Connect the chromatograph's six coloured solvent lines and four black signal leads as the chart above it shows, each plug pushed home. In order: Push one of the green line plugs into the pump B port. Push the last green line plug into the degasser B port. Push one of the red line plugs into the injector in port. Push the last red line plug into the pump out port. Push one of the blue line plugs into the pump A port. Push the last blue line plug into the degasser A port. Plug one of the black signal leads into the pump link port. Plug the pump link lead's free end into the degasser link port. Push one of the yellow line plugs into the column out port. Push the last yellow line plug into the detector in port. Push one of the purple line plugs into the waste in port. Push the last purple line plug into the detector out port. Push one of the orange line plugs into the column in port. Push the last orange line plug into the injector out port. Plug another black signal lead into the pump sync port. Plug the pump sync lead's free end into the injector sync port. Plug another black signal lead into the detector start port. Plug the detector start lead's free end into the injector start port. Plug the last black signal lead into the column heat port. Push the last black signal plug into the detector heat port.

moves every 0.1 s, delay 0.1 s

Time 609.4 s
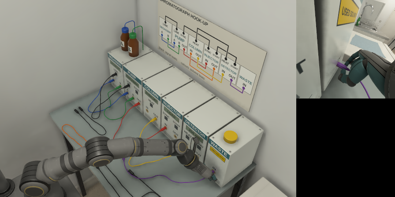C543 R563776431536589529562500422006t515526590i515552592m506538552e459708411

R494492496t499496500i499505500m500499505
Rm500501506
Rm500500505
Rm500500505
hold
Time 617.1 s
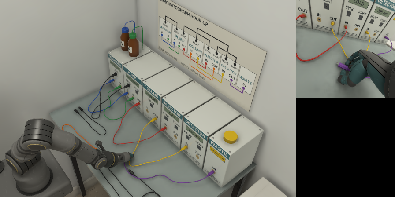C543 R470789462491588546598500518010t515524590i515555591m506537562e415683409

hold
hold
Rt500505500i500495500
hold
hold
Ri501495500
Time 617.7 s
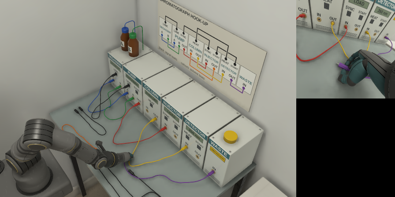C543 R470789462491588546598500518004t515528590i515552591m506537562e415683409

Rt500498500i500499500
Rt500501499i501496498m500500498
Rt501504497i501495496m500500497
hold
R500498500t501505498i501495498m500500497
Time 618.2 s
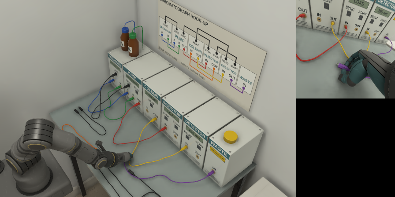C543 R470790462491588546598500518003t515528590i516549590m506537560e415683409

R500495500t500502499i500497500m500500497
R500490500t500502500i500498501
R500484500i500498500m500500497e486493496
R501480500e482492494
R501477500t500503499i501496498e480493492
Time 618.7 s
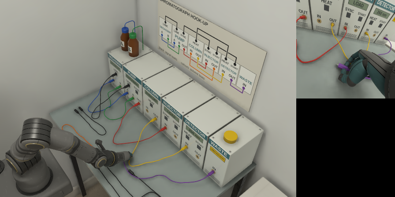C543 R470786462491588546598500518004t515527590i515549592m506537556e411682408

R501481500e483494493
R501487499500500499500e489496495
Re495498497
hold
R500499500500500500500
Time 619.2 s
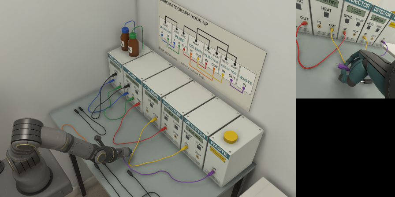C543 R470781461492588546598500518003t515527590i516549591m506537555e407680406

hold
hold
R501500501499500500500
R505497501497500500500t501506498i501495498
R510493502494500500500i501494497m500500499
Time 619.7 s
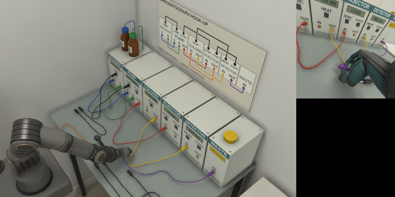C543 R470780462492589545598500518003t515527590i516549591m506537555e407680407

R519487502491501500500t501507497m500501498
R528484502490504500500
R542484501493509501500
R553485498497514502500t501506498
R561488494501519503500
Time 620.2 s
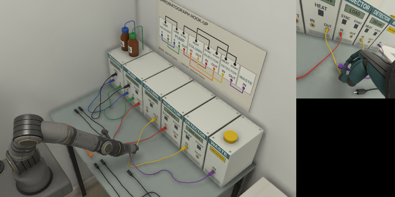C543 R482776462494593537599502511003t515528590i516548592m506538553e409680410

R563491488503522503500t501508497i501492496
R563493481503524503500t501509496i501491495e526512515
R561495474502526502500t501510495i501490494e525512518
R560496469501527501500t501512495i502489494e524512520
R558498465501528501500t502513494i503488493e524513521
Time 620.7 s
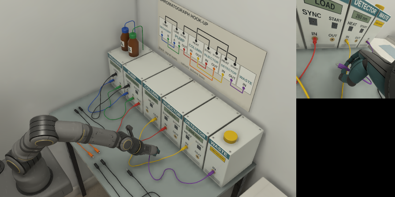C543 R506773456502591541598507481002t515528590i515548591m506538553e419685415

R557499464501529500500t502513493e525516522
R558501466501530499500t502513493i501487492e527521523
R560504473502531498500i503488493
R561507482502531496500
R557508492501531495500
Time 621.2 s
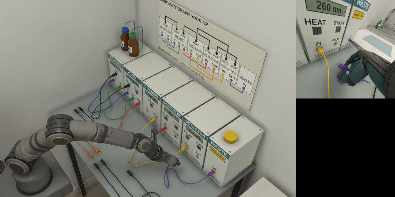C543 R529774444517590540583508445002t515529590i515548591m506538553e430694422

R550508502500530494500
R539506508498527493500
R530504511497524493500
R520502510497517494500
R513501508498511495500
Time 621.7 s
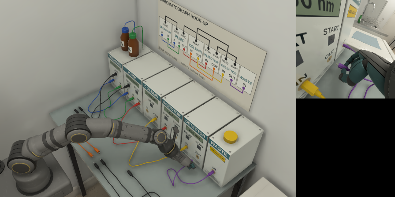C543 R545776446536589530560503420002t515529590i515548591m506538553e439707436

R507500505499506497500
Rt501512494i502489494m500500499
Rt501507497i501493497
Rt501506497i501494497
hold
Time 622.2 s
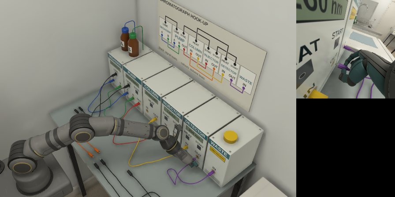C543 R546776447539588527556500417003t515528590i516548592m506538552e439709438

hold
hold
hold
R501499500
R502499501499499500500
R503499502
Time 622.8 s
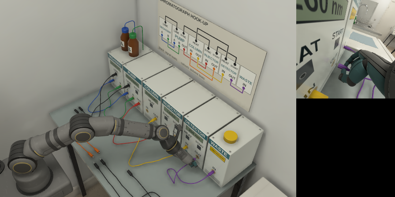C543 R547776447539588527556500417003t515528590i515548592m506538552e439710438

R503499502
R503499503
R503500502
R503500502
R503500502
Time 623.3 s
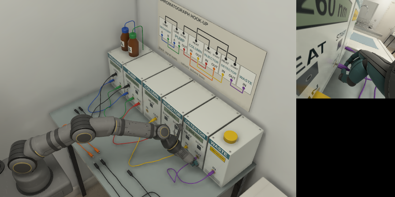C543 R548776448539588526557500418003t515528590i516548592m506538552e440711439

hold
R502499501
hold
Rt502509497i502492496
Rt502510496i502491495
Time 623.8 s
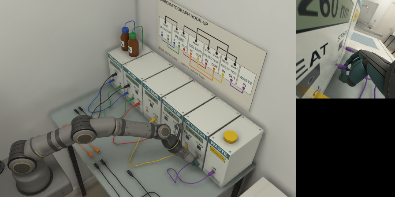C543 R548776448539588526557500418003t514528590i516548592m506538552e440712439

Rt502511495i501490494
Rt503512494i501488493
Rt503514493i502487492
hold
hold
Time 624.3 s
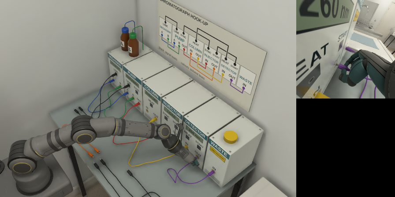C543 R548776449539588527557500418002t514528590i515548591m506538552e440712439

R500500501503500497500t503516491i503486491
R499500502505500495500t504519488i504483488
R499500503506501493500t504520488
R499499503505501494500i504482487
R500499503
R501499503
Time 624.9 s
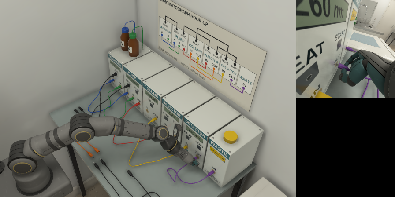C543 R548776449545584531556501417002t514529590i515548591m506538552e439709439

R502499504
R503499505
R504498506
R505498507
R505498508
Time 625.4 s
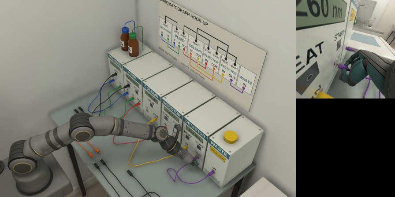C543 R548776450546583531556501417002t514529590i515548591m506538552e439710439

R505499509
R506499509
R507499510
hold
R504500507
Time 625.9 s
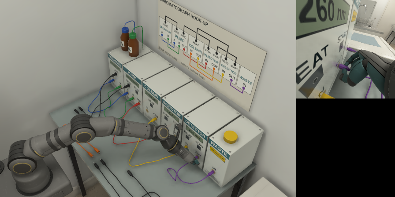C543 R550776451546583531555501417002t513529590i515548592m506538552e440712440

R502500504
R500500502
R499500500
R498500499
hold
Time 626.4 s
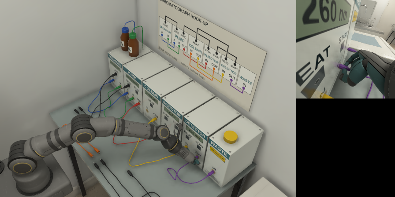C543 R550776451546583532556501417002t514529590i515548592m506538552e440711439

hold
hold
hold
R499499500499500501500t503515492i503485491
R499499500498500502500t501506498i501494498
R499499500498500503500t500499500i500501500
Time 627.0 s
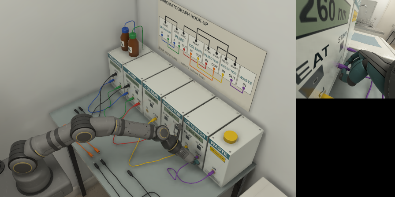C543 R549776450545584531556501417002t514529590i515548592m506538552e440711439

R499500500498500504500t500499500
R499499500498500504500t500498499i500502499
R498497499498500503500t500498499i500502499
R495494497498500503500t499494500i499506500m500500502
R493491495498500502500t500495501i499507500m500499505
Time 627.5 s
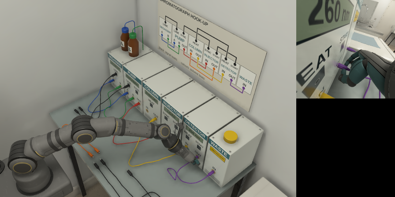C543 R549775450541586529556501417007t514526590i515552592m506538553e440712439

R494492495498500502500i499504500
R496495497m500500505
Rt500500499m500500505
Rm500500505
hold
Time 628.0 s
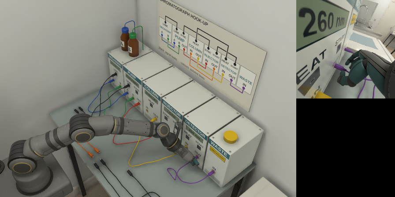C543 R547774449540588527556500417012t514522590i514557592m506537561e439709438

hold
R496498497t500501500i500498499
R489497494500501501500t501504499i501495498m500500499
R478495489502503502500t500501500i500498499m499500500
R467494487504508504500t500500501i500501501e481468499
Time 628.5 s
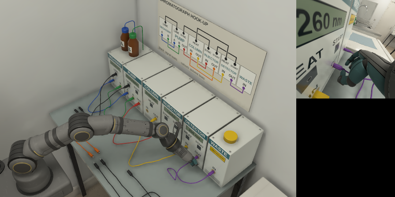C543 R545773447540588527555501417008t515524590i515553590m505537562e438706438

R452493489507514507500m500500501
R440493493509521509500
R431494499511526510500
R426495505511529511500
R425496512510528510500
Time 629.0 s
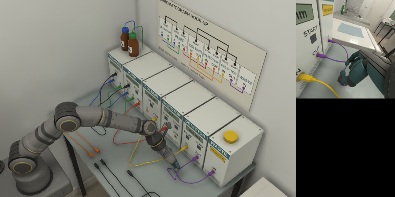C543 R523771445538588528532516407011t514523591i515556592m505537562e427691438

R426498517508526509500
R427499521506524508500
R428500524504522507500
R429501527503520505500
R429501529501518505500
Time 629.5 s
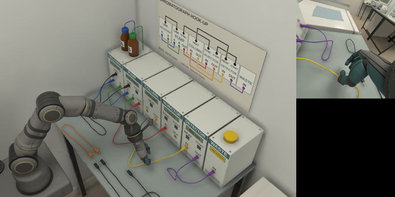C543 R495770452538589524500526403011t514523591i515556592m505537562e414682439

R430502529499517504500
R430502530498516503500
R431504530496514503500
R431504530495512502500
R431506530494511501500
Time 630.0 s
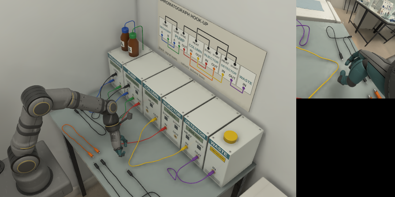C543 R468771462539591514480523405011t514523591i515556592m505537562e404678442

R431507530493509501500
R432511530491508501500
R434515529489508501500
R442520526487512500500
R452523522487516499500
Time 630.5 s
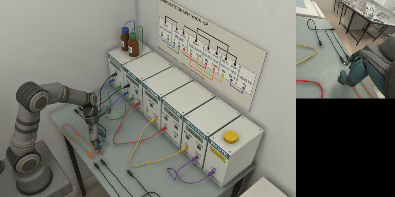C543 R443776472540592498468512406011t514523591i515556592m505537562e401679448

R465524517487520498500e514524539
R475522512489521498500
R484518508492517498500
R491514504495512498500
hold
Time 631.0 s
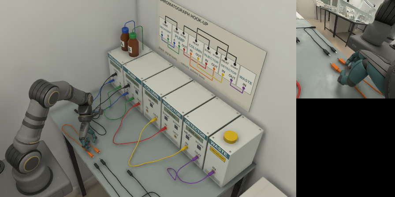C543 R432784476540589476447501415011t514523591i515556592m505537562e406687461

hold
hold
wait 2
R504502498
R507504496500501501500
R511507494
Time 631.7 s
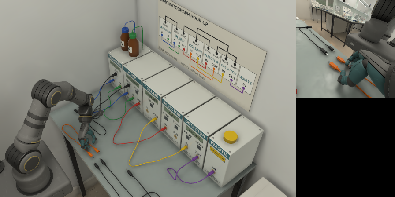C543 R432785476540588475445501417011t514523591i515556592m505537562e407688462

R512509492
R512510492500501500500
R511510492500501500500
R509509494
R507507496500501500500
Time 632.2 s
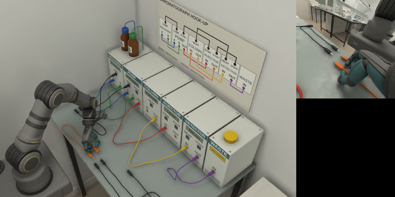C543 R437788474539588474444500417011t514523591i515556592m505537562e410690462

hold
hold
hold
hold
Rt500505500i500495500
hold
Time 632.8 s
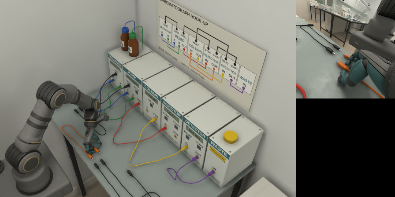C543 R438789473539588473443500418010t514524590i515556592m505537562e410691463

R501501499
Ri501495500
Rt500497500i500499500
Rt500500499i501497499m500500499
Rt500503498i501496497m500500497
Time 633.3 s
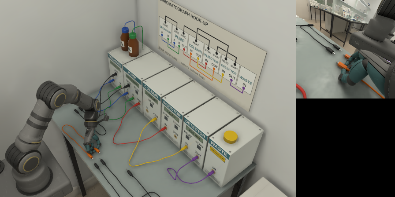C543 R438789473538588473443500418005t515527590i515550592m505537562e410691463

Rt500505497i501495497
R501498499t500505498i500495498m500500497
R500495499t500502500i500498500m500500497
R500490499
R500484500m500500497
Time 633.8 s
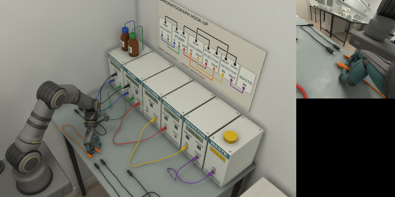C543 R438789473538588473443500418003t515528589i515549591m506537558e410690462

R501480500
R501477500t500503499i500497499
R501480499
hold
hold
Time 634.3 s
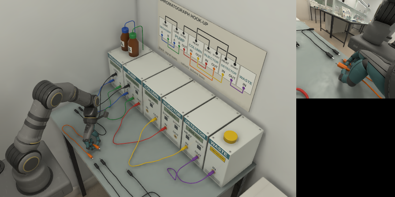C543 R438782473539588474443500418003t514528590i515549591m506537556e408686459

R500497500
hold
hold
hold
R503496502501496500500t501505499i501495498m500500499
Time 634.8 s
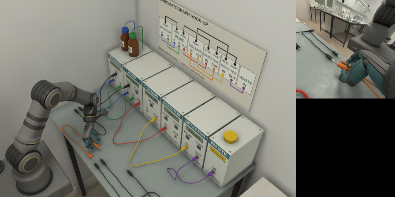C543 R438781473538588473443500418003t514528590i515549592m506537556e407686459

R506493506501491500500t501506498i501494497
R511488513503481500500m500501498
R517485521504473499500t501506497i501494497
R525484531506466498500m500501498
R532486538507464498500
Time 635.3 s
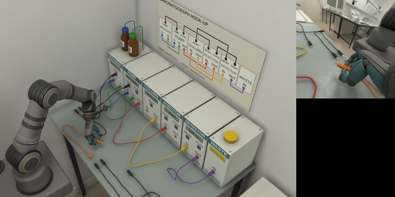C543 R442777479544589487464504407003t515528590i515549591m506538554e405684457

R539489544507465498500t501507498i501493497
R544492546507467498500t502508497i502492496
R548496545505470498500t502509496i502491495
R550498542504472498500t502511495i502490494
R553501539502474498500t502512494i502488493
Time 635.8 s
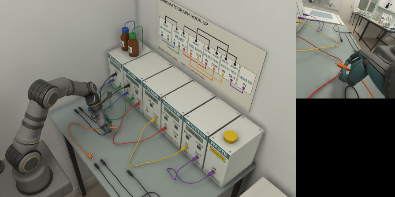C543 R458774497545588513506512401002t515529590i516548591m506538553e406686459

R555502537502476497500t502513493
R557504535501477497500
R557505532500477496500i503488493
R553505528497475496500
R547505524495473496500
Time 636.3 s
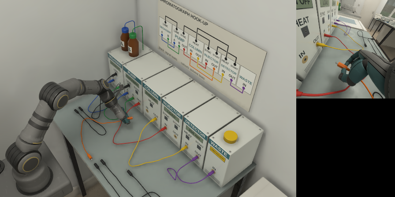C543 R478775511542587527537511408002t515529590i515548591m506538553e414694463

R538503519493473496500
R529502515492475496500
R521501511493481497500
R514501508496488498500
R508500504498494499500t501511495i502489494
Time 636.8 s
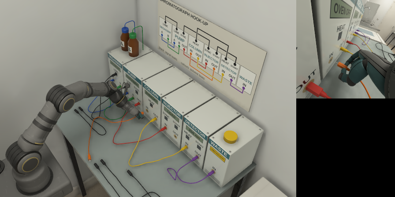C543 R489776518537588530563501422002t515529590i515548591m506538553e417698465

Rt501507498i502493497
Rt501505498i501494497
hold
hold
hold
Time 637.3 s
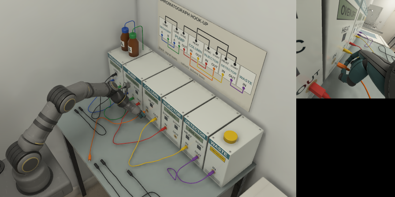C543 R490776518536588531564500424003t515528590i516548592m506538553e417698465

hold
R501499499500507500500
R501499499500513500500
R501499500499513500500
hold
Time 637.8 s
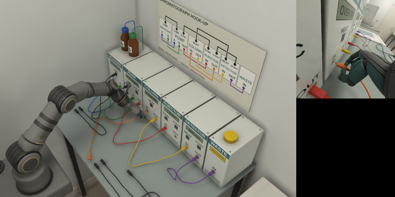C543 R490776518539588527557500418003t515528590i516548592m506538553e418700467

R502499501
R503500501
R504500501
R504500502
R504499502
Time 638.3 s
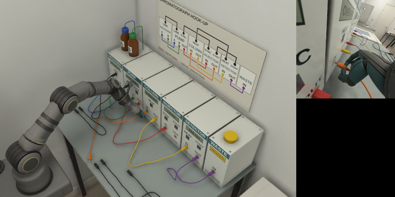C543 R491776519540588525554499416003t515528590i516548592m506538553e419703468

hold
R502499501
Rt502507497
Rt502508497i501492496
Rt502510496i501491495
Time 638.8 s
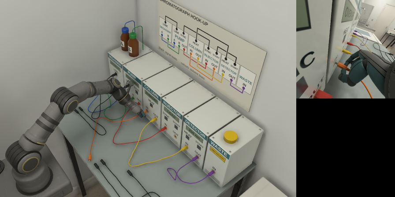C543 R492776519540588525554499416003t515528590i516548591m506538553e419703468

R502500500t502511495i502490494
Rt502512494i502489493
Rt502513493i502487492
R500500500
R498500499t503513494
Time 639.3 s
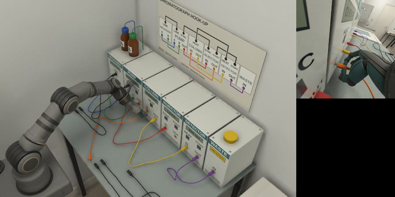C543 R492776519540588525554499416002t514529590i517548591m506538553e419703468

R496500496t503509496i500491495
R496499495t503508497i501493496
Rt502506498i501494497
R498499498i501495497
hold
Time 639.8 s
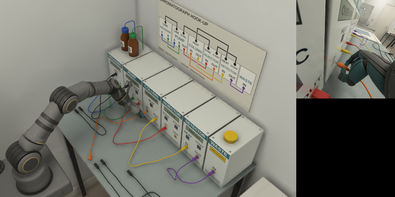C543 R491776518540588525555499416003t516528590i515549591m506538553e418702468

Ri501494497
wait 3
R500500499501495500500
R500500499501490500500
R500500498502485500500
R500500498501484500500
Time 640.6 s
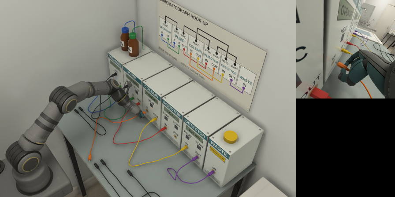C543 R490776518538588528559500419003t516528590i515549591m506538553e418699466

R500500499501488500500
R501499500
R503499501
R504499502
R504500502
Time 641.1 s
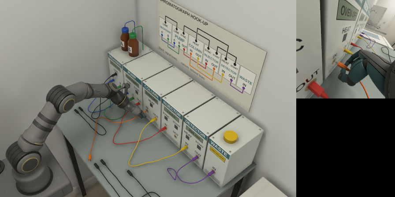C543 R491776519535588533569501427003t516528590i515549591m506538553e418697464

R503500502
R503500502
R503500501
hold
hold
